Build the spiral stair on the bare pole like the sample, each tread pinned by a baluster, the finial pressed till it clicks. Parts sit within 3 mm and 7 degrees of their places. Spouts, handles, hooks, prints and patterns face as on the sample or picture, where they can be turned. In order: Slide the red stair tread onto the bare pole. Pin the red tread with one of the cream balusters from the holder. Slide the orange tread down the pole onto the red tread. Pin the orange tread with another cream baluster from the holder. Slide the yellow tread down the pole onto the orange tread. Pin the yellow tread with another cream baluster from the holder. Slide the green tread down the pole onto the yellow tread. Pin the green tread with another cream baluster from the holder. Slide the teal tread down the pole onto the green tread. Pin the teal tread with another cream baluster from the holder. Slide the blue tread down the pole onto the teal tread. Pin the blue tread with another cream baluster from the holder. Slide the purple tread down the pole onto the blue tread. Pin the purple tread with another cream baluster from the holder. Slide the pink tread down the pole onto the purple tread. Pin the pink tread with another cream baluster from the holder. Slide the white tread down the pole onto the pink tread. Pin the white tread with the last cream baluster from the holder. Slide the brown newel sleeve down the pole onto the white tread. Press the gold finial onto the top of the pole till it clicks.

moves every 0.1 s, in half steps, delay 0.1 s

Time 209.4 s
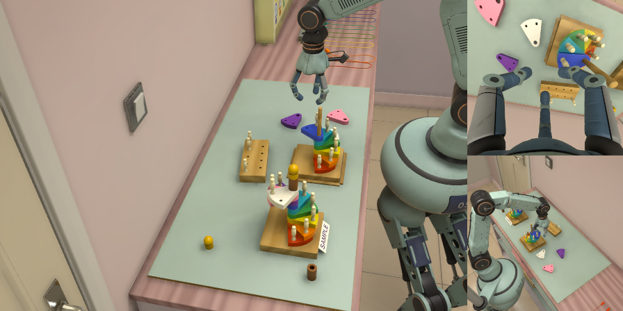C538 R545691566501600499451500413050t500467647i528517647m472516647e615591530

R475580583502576501500
R476594579502592501500
R476596569502598501500
R480594559502602501500
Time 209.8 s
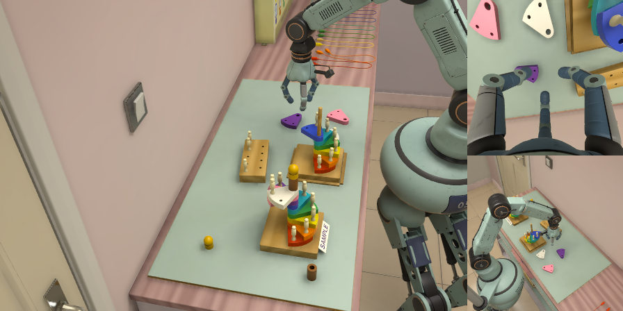C538 R539709583501600499411500454050t500467647i528517647m472516647e602599543

R486584548502598501500
R490566534502582501500
R493544520502560501500
R497520510502532501500
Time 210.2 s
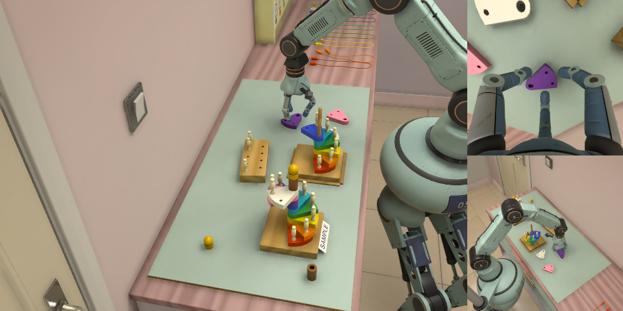C538 R536725592501600499402501518050t500467647i528517647m472516647e591609553

R500506503500510500500
hold
hold
Rt500505500i499499500m491506502
hold
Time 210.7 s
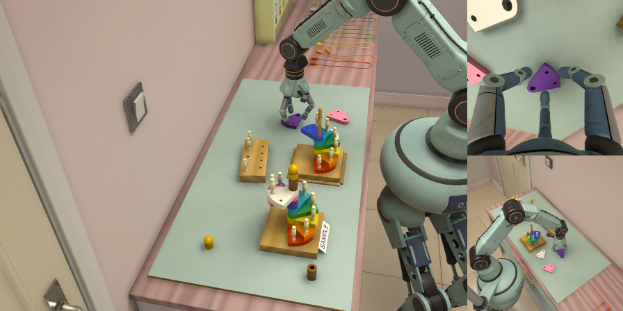C538 R536727593501600499404501527050t500467647i528517647m471516647e590610554

Rm490506501
Rt500501500m490506501
Rm490505500
Rm491505500
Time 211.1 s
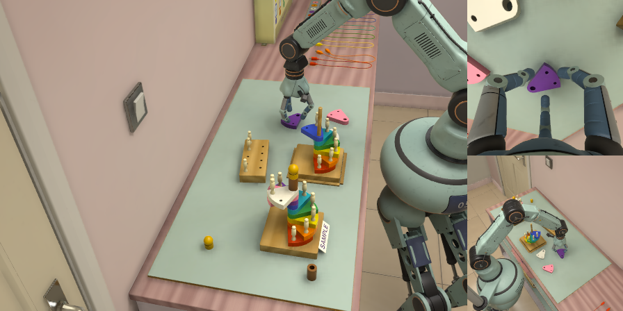C538 R536727593501600499404501527055t500472647i527516647m460523649e590610554

Rm492504499
Rm493504499
Rm493504498
hold
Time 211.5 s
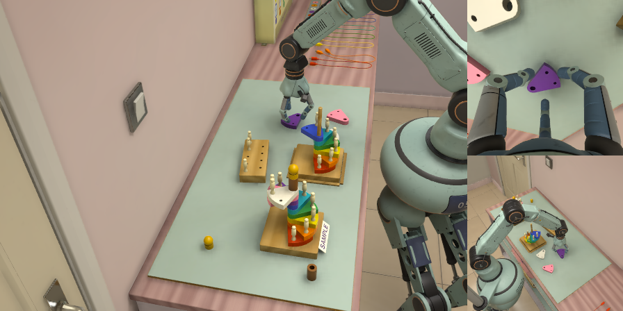C538 R536727593501600499404501527063t500472647i527516647m449529648e590610554

hold
R500508500
R500518500502500501500
R498526499
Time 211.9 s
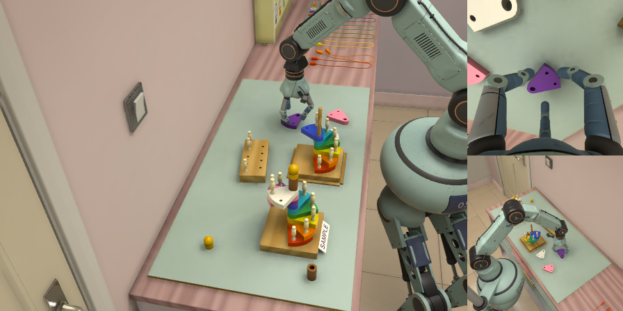C538 R536728593501600499404501527066t500472647i527516647m446531647e590611555

R500528500
R500526500
R500520500
R500512500
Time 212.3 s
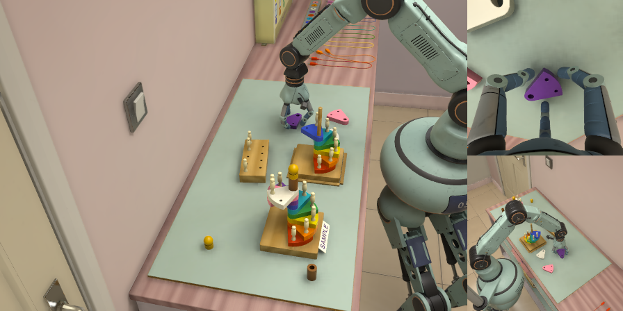C538 R535733593500600500404500527066t500472647i527516647m445531647e588613556

R500508500
hold
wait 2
Rt500506500i496498500m504498500
hold
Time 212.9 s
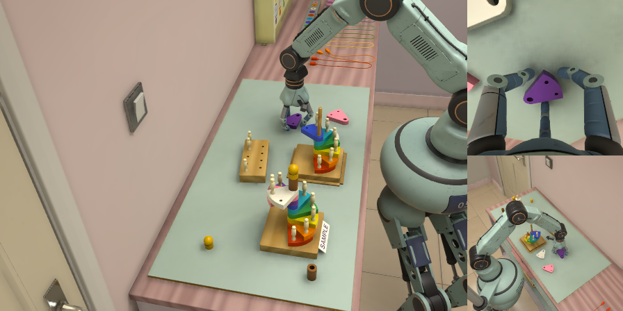C538 R535735593500600500404500527066t500472647i527516647m445531647e587614556

Rt500506500i496498500m504498500
Rt500506500i496498500m504497500
Rt500506500i496498500m504497500
Rt500506500i496497500m504497500
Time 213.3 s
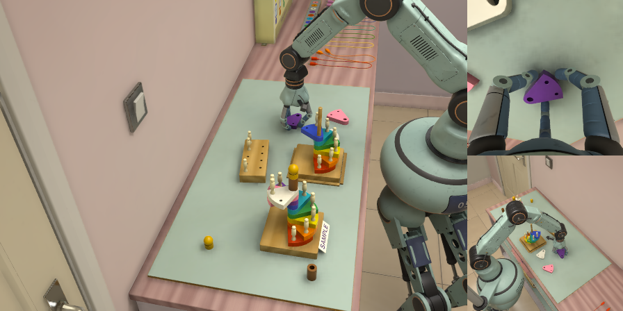C538 R535735593500600500404500527054t500479647i523513647m450529647e587614556

Rt500506500i496497500m504498500
Rt500501500i496497500m501500500
Rt500506497i493496497m508496500
Rt500515492i482490490m522487497
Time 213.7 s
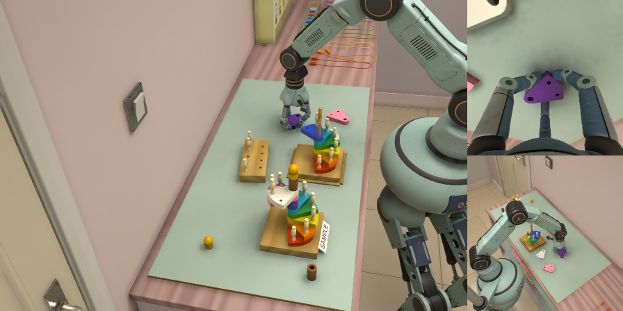C538 R535735593500600500404500527047t500484648i520511647m452527647e587614556

Rt500519489i477488486m528484495
Rt500517490
Rt500516491i479488488
hold
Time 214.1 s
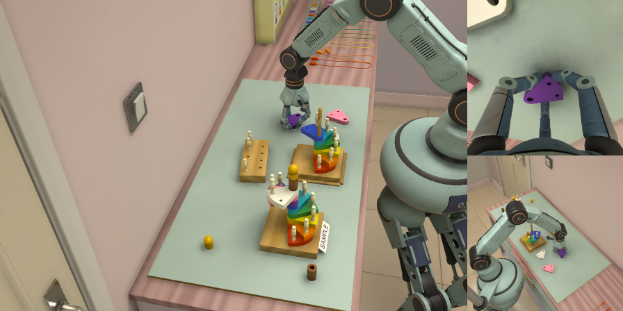C538 R535735593500600500404500527043t500487645i518511646m453527647e587614556

hold
R501484498
R501464496
R500440484
R500420472
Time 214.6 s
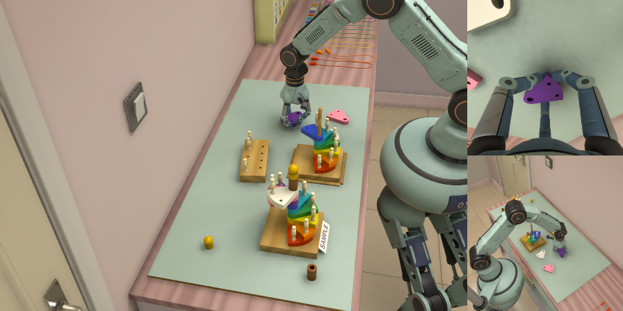C538 R536732593500600500404500527043t500487645i518511646m453527647e589612555

R500406456
R499398445498504499500t500516491i478488486m529483494
R500398435500522500500t500518490i475486484m532482492
R499402429500544500500t500521488i472485481m536480490
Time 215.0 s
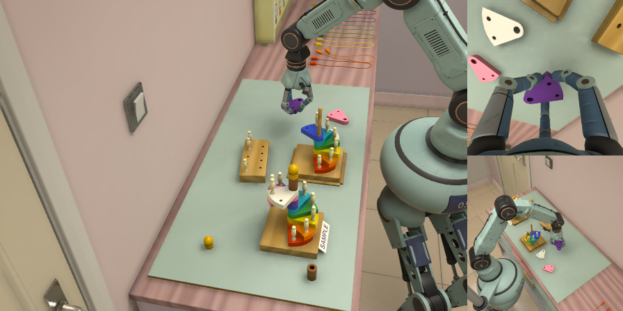C538 R536712584500600500404500528043t500487645i518511646m453527647e597602546

R500410422500568500500t500522487i471484480m538479489
R501414415500586500500
R501422409501592498500
R499430408501592498500
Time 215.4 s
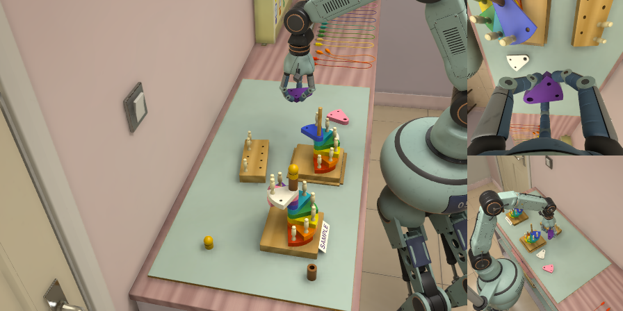C538 R536692567500600501428499569043t500487645i517511646m453527646e608594533

R499442411500594500500
R500456416500592500500
R500478438501574498500
R499494460498554499500
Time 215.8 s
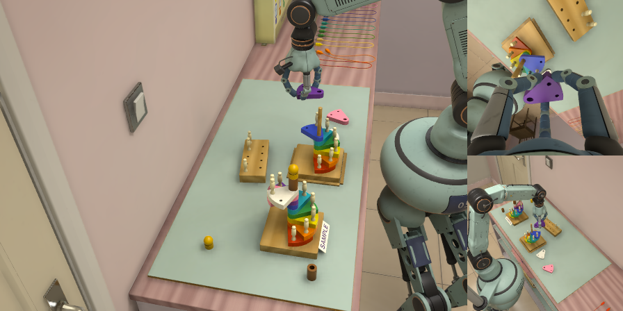C538 R536679548502600502489498599043t500487645i517511646m453527646e615592523

R500502482498528499500
hold
Rt499519489i474486483m534482491
Rt499514493i479489488m527486495
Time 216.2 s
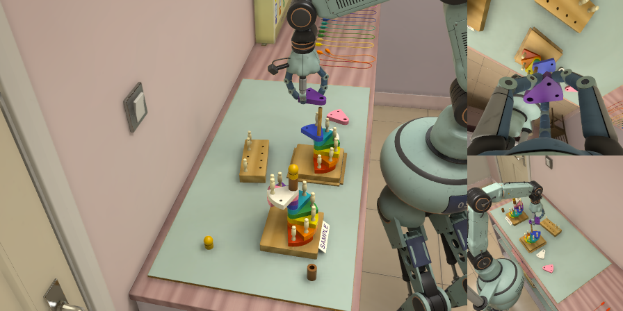C538 R537678542503600502514497599043t500487645i517511646m453527646e615592522

Rt499514493
R500510500t499514493
R499518502t499514493
R499520502
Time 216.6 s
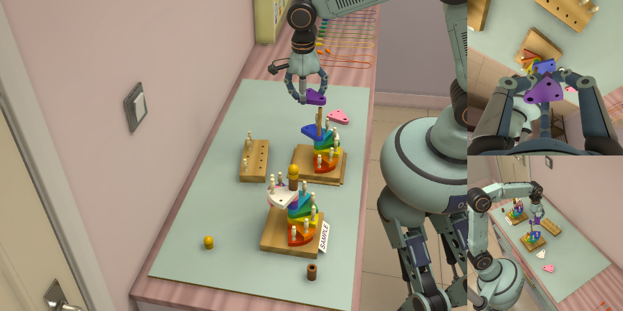C538 R537679542503600502514498599043t500486646i518511646m453527646e615592522

R500518500
R500518500
R500522500
R501536498t499516492i477489487m529484494
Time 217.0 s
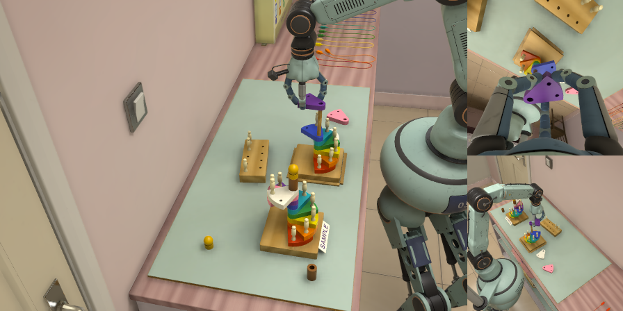C538 R536683543503600502514498599043t500486646i518511646m453527646e614592522

R500548500t499514493i479490488m527485495
R500562500t499514493
R500572500499498502500t499514493
R500566500497496500500t499515492i477489487m529485494
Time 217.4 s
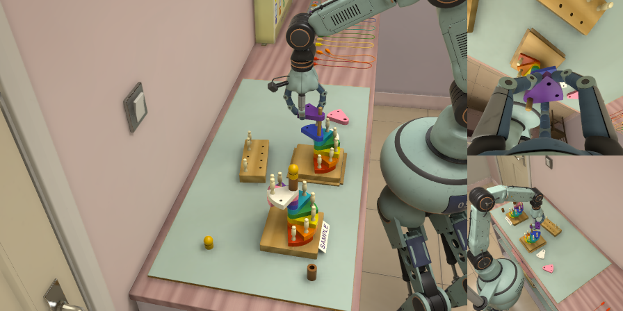C538 R536694542503600502514498599043t500486646i518511646m453527646e610594522

R500550500496494499500t499518490i474488484m533483492
R500534500t499517491i476488486m531484493
R500520500497498500500t499514493i479490488m527486494
Rt499516492i476488486m531484493
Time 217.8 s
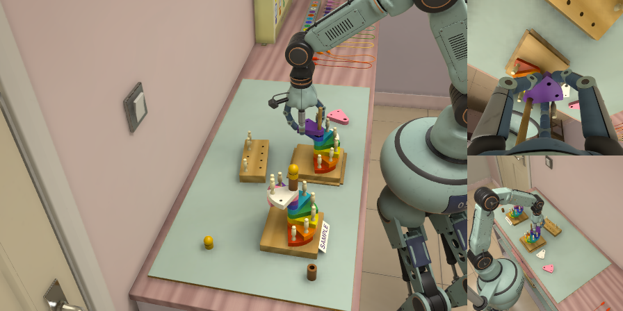C538 R536705542504600500511500599043t500487646i517511646m453527646e605596523

R500502500t499514493i479490488m527486494
Rt499514493m527486495
Rt499514493
hold
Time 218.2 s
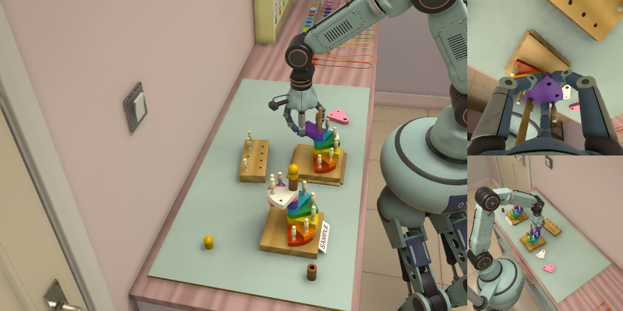C538 R536706542504600499510501599043t500486646i518511646m453527646e604597523

Rt500495499i501501498m495503500
Rt500490498i507504499m488507499
Rt500492497i506504498m486508498
Rt500492500i508505500m489506499
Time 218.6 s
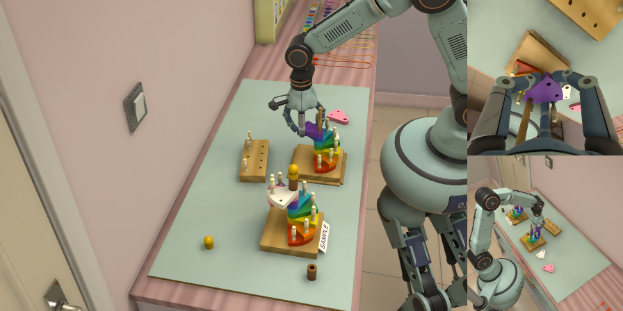C538 R536706542504600499510501599050t500482645i520512645m449529646e604597523

Rt500498502i504502501m500500501
Rt500500503i501500502m506497501
Rm508496501
Rm505498500
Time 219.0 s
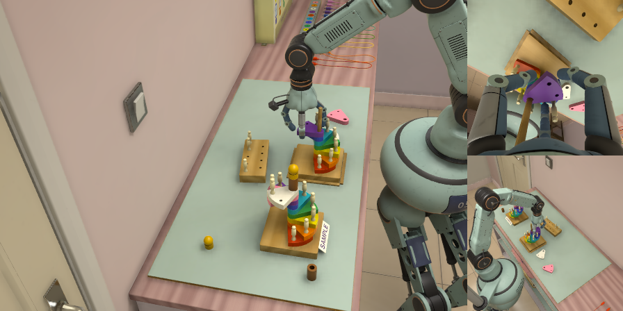C538 R536706542504600499510501599066t500476645i526516645m441534646e604597523

Rm502499500
hold
hold
R500480500
R500458500
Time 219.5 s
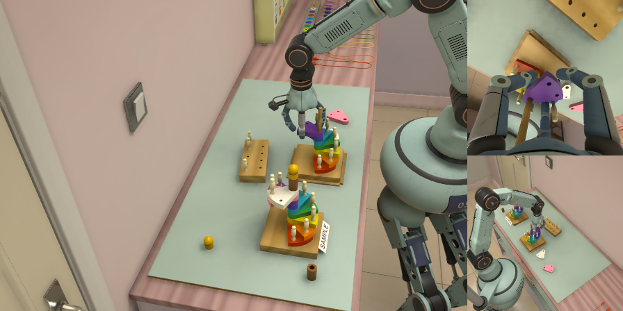C538 R536706542504600499510501599060t500477646i525515646m447531646e604597523

R501440498
R501438498
R500460500
R500488500
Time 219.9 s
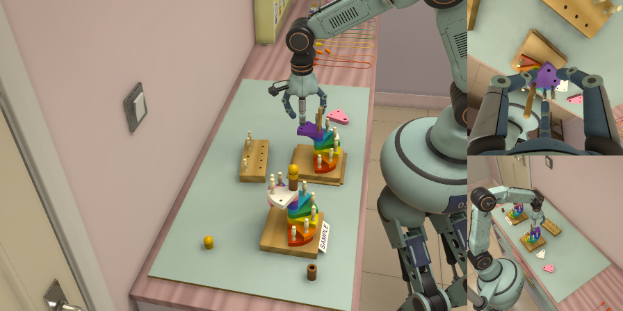C538 R536694542503600499510501599060t500477646i525515646m447531646e609594523

hold
hold
R489492504500502500500i497498500m506497500
R475484508500504500500m511494500
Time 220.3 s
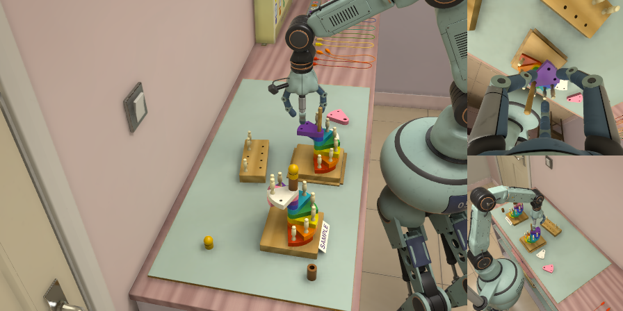C538 R536693542504600499510501599059t500477646i525515646m447531646e610594523

R453490515502508501500m511494500
R433502524502512501500i497498500m511494500
R416524529500512503500m510494500
R409544531500512503500m510494500
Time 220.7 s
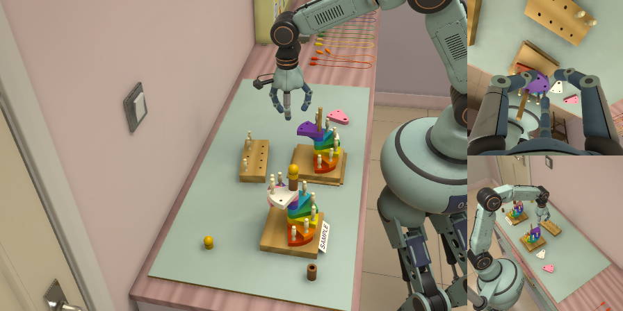C538 R524692546503600499517500599047t500477646i521513646m460523646e603597525

R409560531500514503500m510494500
R416566529500514503500m510494500
R426562526502512504500m510494500
R438556521502512504500m510494500
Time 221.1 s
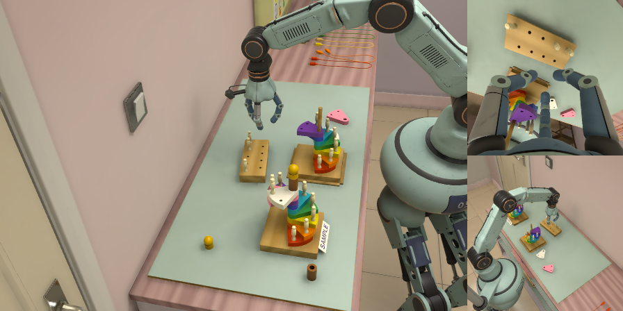C538 R505705552502600499527500596037t500477646i520512646m472516646e584611531

R454542514500510503500t500505498i495497498m504498498
R471528510500506503500t500500501i500500501m503498500
R485514506t500503499i496497498m505497498
Rt500507497i491495496m511493496
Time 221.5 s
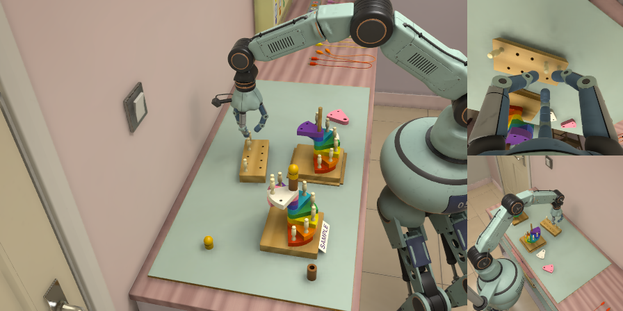C538 R496713555501600500532500595029t500479646i518511646m479513646e575621535

Rt500498500i501501501m501499501
hold
R500502500
R500512500t500498501
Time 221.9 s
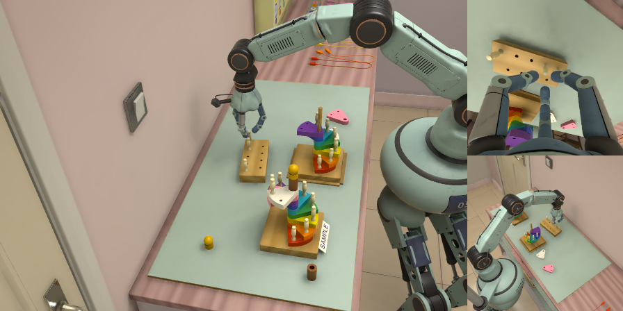C538 R496713555501600500532500595024t500479646i517510646m482510646e575621535

R503524500
R502532501i501500500
R500536500
R500534500
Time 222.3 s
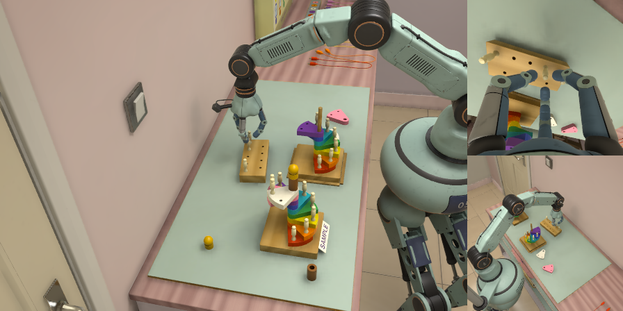C538 R496717555501600500532500595029t500477646i519511647m481511647e574623535

R500526500
R500516500
R500510500
hold
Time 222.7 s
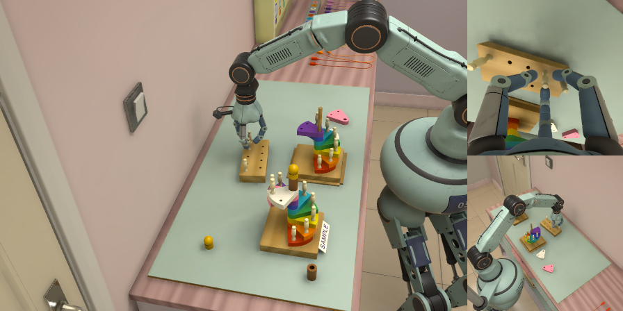C538 R496723555501600500532500595029t500477646i520511647m481511647e572625535

hold
hold
Rt500505500i496498500m504498500
hold
Rt500505500i496497500m505498500
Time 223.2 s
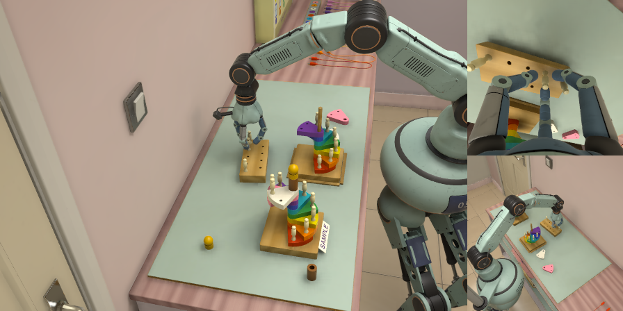C538 R496724555500600500532500595025t500480647i518510647m482510647e572625535

Rt500505500i495497500m505497500
Rt500505500m504497500
Rt500505500i495497500m505497500
Rt500505500i495497500m505497500
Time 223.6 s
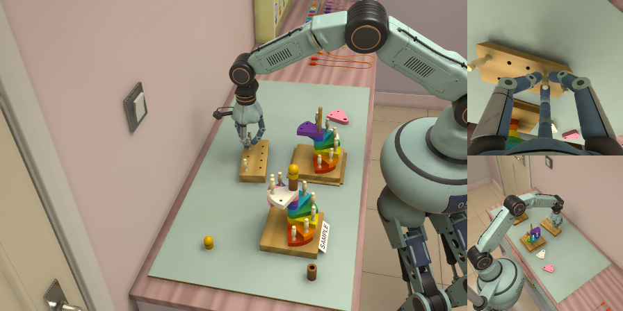C538 R496724555500600500532500595013t500486647i513507647m487507647e572625535

Rt500505500i495497500m505497500
Rt500502499i496498498m504498498
Rt500507496i489494493m511494493
Rt500513492i483490488m517490488
Rt500515492i481489487m519489487
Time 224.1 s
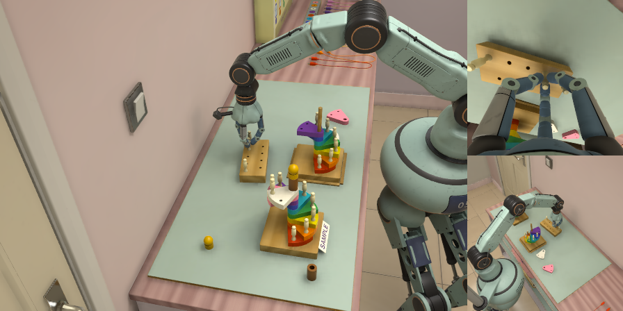C538 R496724555501600500532500595007t500489646i510506647m490505647e572625535

Rt500514492
Ri482490488m518490488
hold
hold
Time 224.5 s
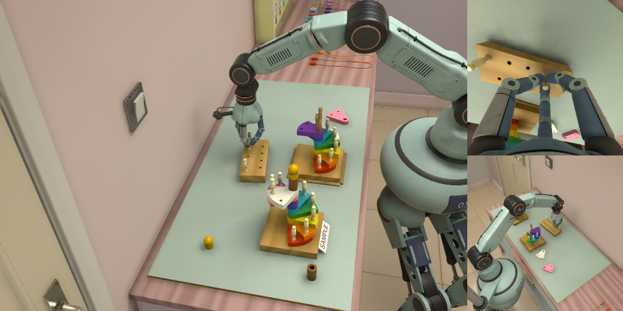C538 R496724555501600500532500595006t500490646i510505646m491505646e572625535

R500484500
R500466500
R503444500500502500500
R510430498500506500500
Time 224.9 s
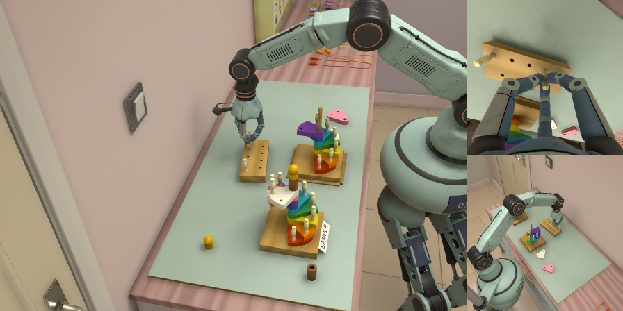C538 R496719555500600500533500595006t500490646i510505646m491505646e573624535

R532416496500514500500
R558414493500522500500
R580418492500530500500
R596428489498534499500
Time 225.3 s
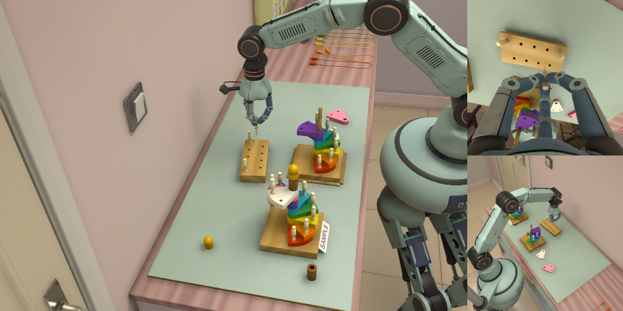C538 R505701554500600500544500590006t500490646i510505646m491505646e582613533

R604442488500534497500
R610450487500534497500
R604462488500534497500
R593474489498534499500
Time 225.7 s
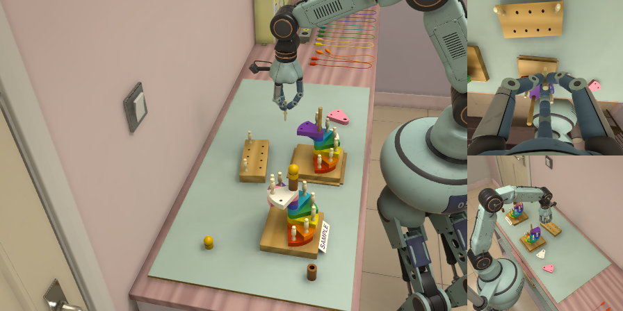C538 R528689552500600500566501575006t500490646i510505646m491505646e603597528

R566492493500526497500
R541504495500518497500
R520506498
hold
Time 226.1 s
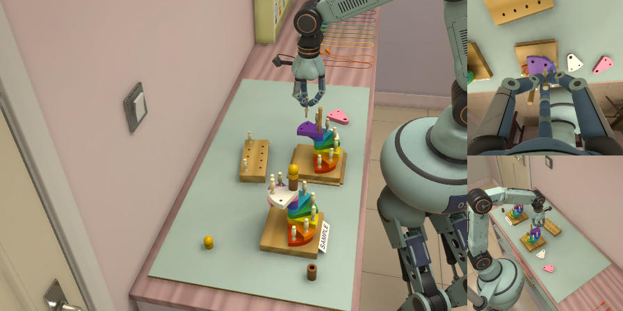C538 R541687550500600499578500563006t500490646i510505646m491505646e616591525

hold
hold
R500514500
R500524500
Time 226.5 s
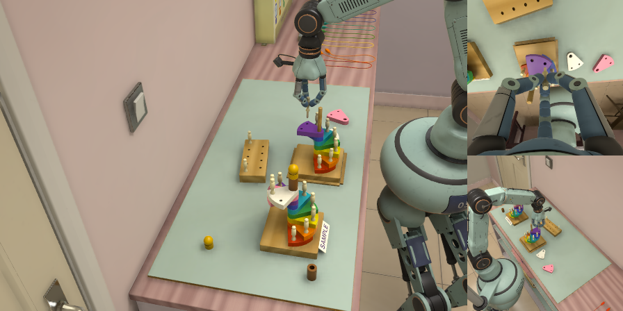C538 R541687550500600499578500563006t500490646i510505646m491505646e616591525

R500526500
R500520500
R500518500
R500520500i481491488m519491488
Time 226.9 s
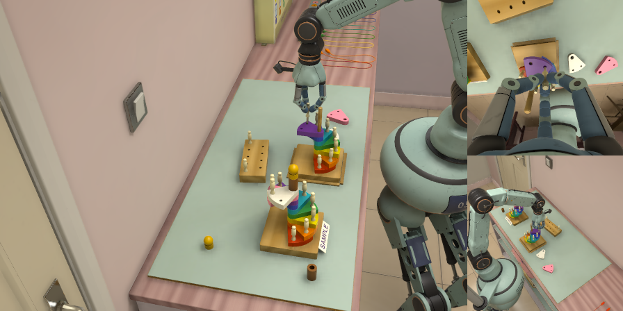C538 R541692550501600499578500563006t500490646i510505646m491505646e614592525

R500522500500502500500
R501524498
R500522500
R500520500
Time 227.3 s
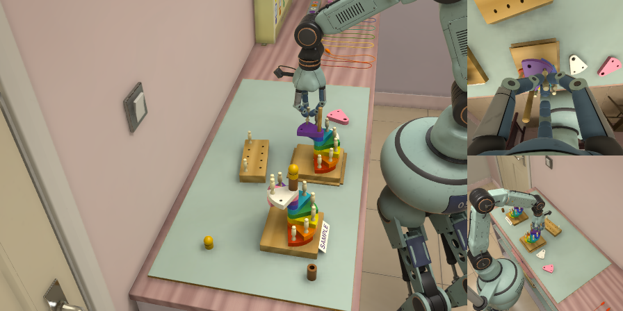C538 R541696550500600499578500562005t500490645i510506646m491505646e613592525

R500520500
R500518500
R500514500
hold
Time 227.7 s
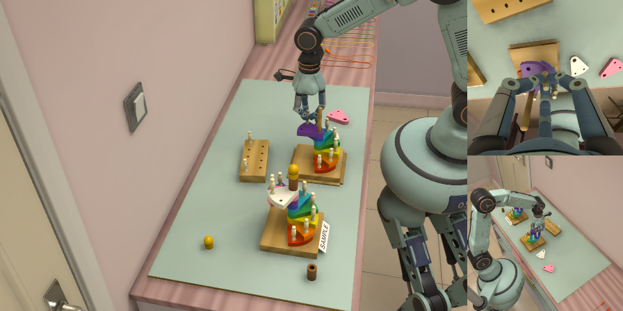C538 R541699550500600499578500562005t500490645i510506646m491505646e612593526

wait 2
Rt500506497i490495495m510495495
Rt500500499i499500500m501500500
Rt500498500i502501500m498501500
Rt500496500i503502500m497502500
Rt500496500i503502499m497502499
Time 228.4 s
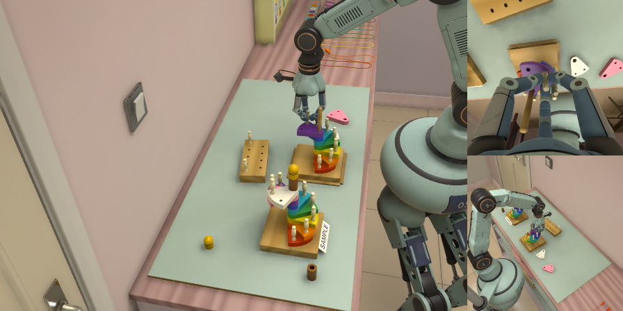C538 R541700550500600499578500562010t500488646i512507647m489506647e611593526

hold
Ri502501500m497502500
Rt500499501
Rt500498501
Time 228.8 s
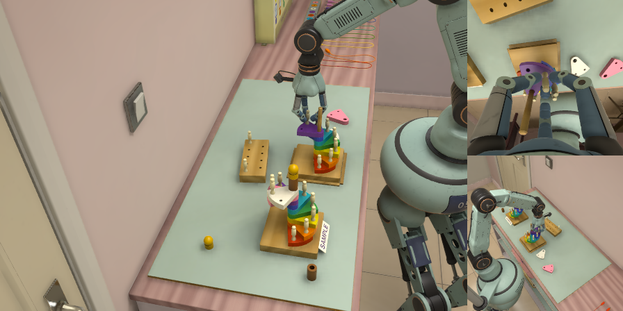C538 R541700550501600499578500562016t500485646i514508646m486508646e611593526

hold
hold
R500484500t500488500i511506500m490506500
R502466501t500484500i514508500m486508500
R505454504
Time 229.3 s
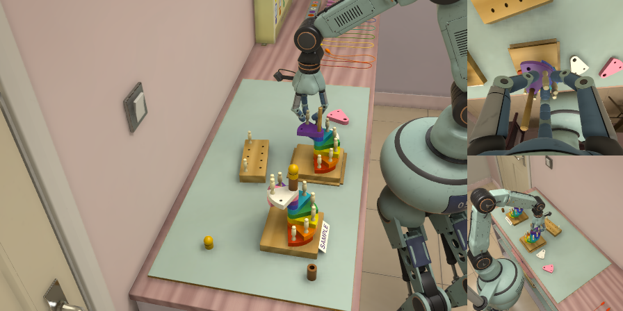C538 R541698550501600499578500562029t500477647i519511646m481511646e612593526

R508450512500498500500
R520454532500494500500
R532464553500488500500
R545494571500484500500
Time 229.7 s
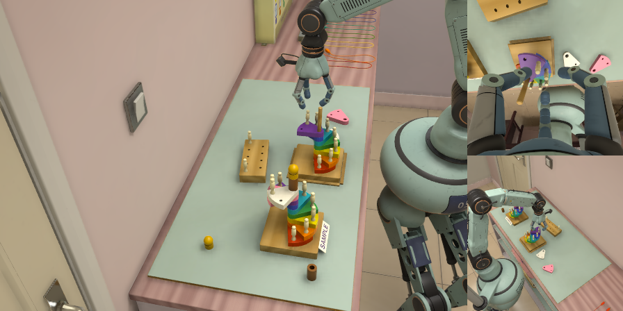C538 R544688554500600499577500564050t500467646i528516646m471517646e617591526

R551524582501482498500
R553550583501482498500
R551566582501480498500
R551578579501480498500
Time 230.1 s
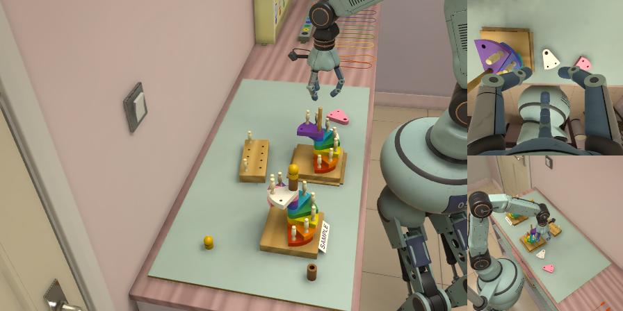C538 R555694573500600499567501575050t500467646i528516646m471517646e620590532

R549582575502480501500
R548586574502480501500
R546586573503480500500
R541580566501482498500
